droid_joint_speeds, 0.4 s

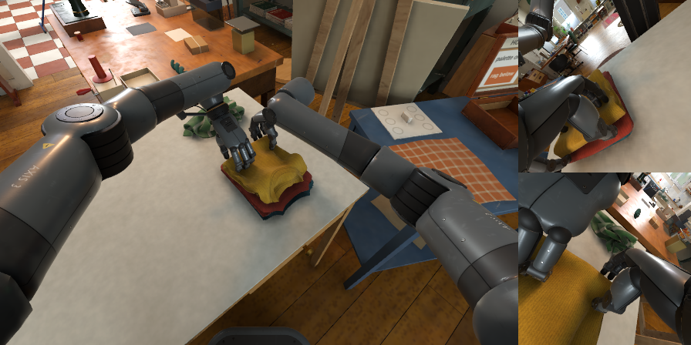R joints 54 25 -51 71 54 -60 6, 682 -18 806, -7 -5 -100, 74 66 -9, 50, tips 17 14 124, 27 80 125, 6 80 125, -16 80 121. L joints 77 24 -78 40 128 -92 -111, 595 76 808, -5 -4 -100, 74 67 -7, 50, tips 17 -13 124, 27 -79 124, 6 -80 124, -16 -80 121. Torso joints 604. Base. Head 0 52. Camera 125 0 1352, 62 0 -79, 0 -100 0

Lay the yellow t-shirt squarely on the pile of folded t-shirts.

[-0.01, -0.01, -0.01, 0.00, -0.01, 0.01, 0.00, 0.49, 0.000, 0.000, 0.000, 0.000, 0.000, 0.000, 0.000, 0.000, 0.000, 0.000, 0.000, 0.000, -0.01, 0.00, 0.00, 0.00, -0.01, 0.01, -0.01, 0.48, 0.000, 0.000, 0.000, 0.000, 0.000, 0.000, 0.000, 0.000, 0.000, 0.000, 0.000, 0.000, 0.000, 0.000, 0.000, 0.000, 0.00, 0.00]
